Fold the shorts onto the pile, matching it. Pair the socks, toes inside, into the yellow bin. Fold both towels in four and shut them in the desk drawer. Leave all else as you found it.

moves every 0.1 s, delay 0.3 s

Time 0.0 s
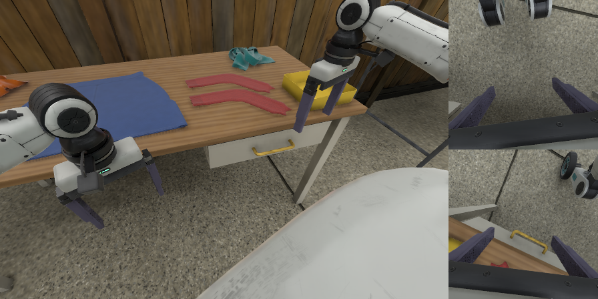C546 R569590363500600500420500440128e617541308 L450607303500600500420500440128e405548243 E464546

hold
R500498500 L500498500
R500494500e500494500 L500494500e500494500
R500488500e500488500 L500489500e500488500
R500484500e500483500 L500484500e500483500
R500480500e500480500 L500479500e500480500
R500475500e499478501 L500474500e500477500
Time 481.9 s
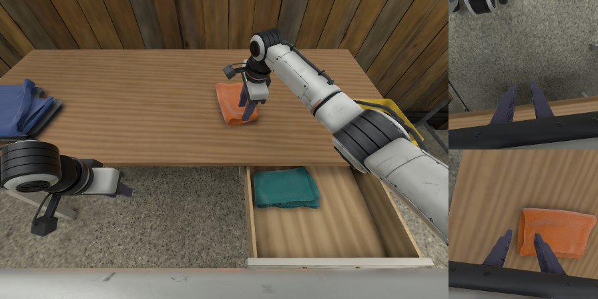C555 R521623376489598519483479596050e564564297 L434629300500597525400500499031e371544248 E500555

Re500508503 L500515500e500515500
Re500508503 L500513500e500514500
Re500508503 L500510500e499513499
R500501500e500507502 L500506499e499510499
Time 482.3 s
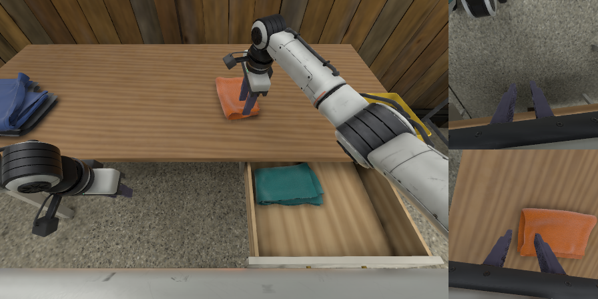C555 R521616376489598519483479596050e564562298 L434629301500597525400500499031e371544248 E500555

Re500503502 L500502500
hold
hold
hold
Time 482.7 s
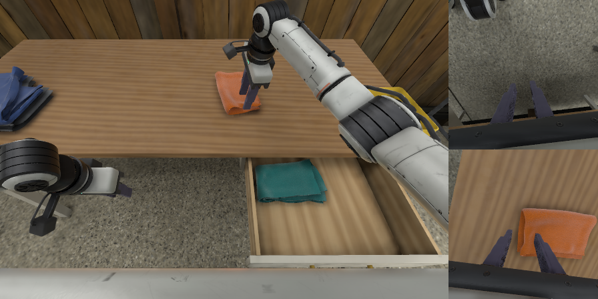C555 R521610376489598519483479596050e564559299 L434628300500597525400500499031e370544247 E500555

R501503501499500500500
R501505503
R501507505498500500500
R501510506498500499503
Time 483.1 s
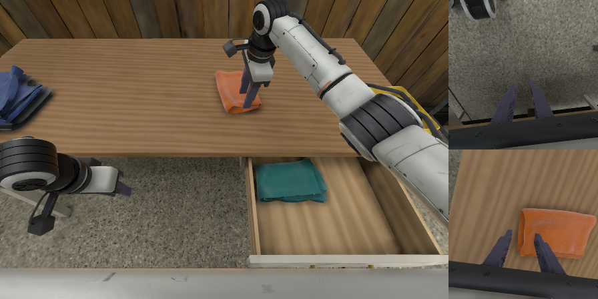C555 R521610376489598519483479596050e564559299 L434627301500597525400500499031e370544247 E500555

R501511507498500499500
R501511505498500500504
R501511504498500500500
R501512503
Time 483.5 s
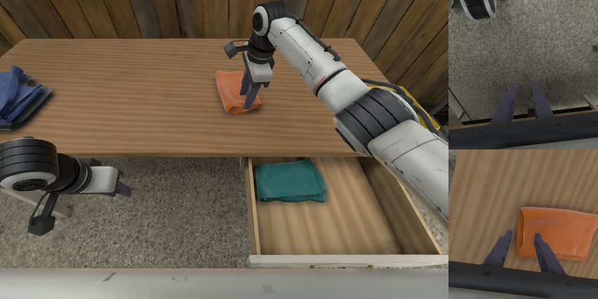C555 R522613378489598516483482597050e561556300 L434627301500597525400500499031e370544247 E500555

R500512501499500500500
R501512500
R500509500
R500508500500500499500
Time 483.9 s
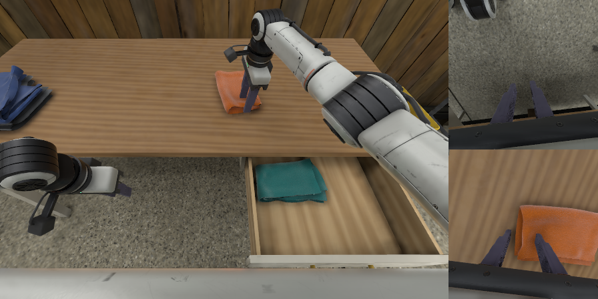C555 R522618380490599513483485597054e554552300 L434627301500597525400500499031e371544247 E500555

hold
R500502500
hold
hold
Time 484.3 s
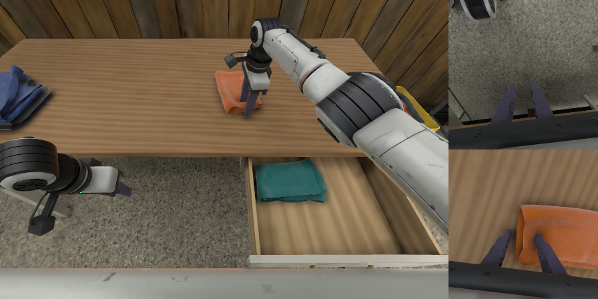C555 R522622380490599512483486598054e551550300 L434627301500597525400500499031e370544248 E500555

hold
R500503500
R500504499
R500503499499500501500
R501504499
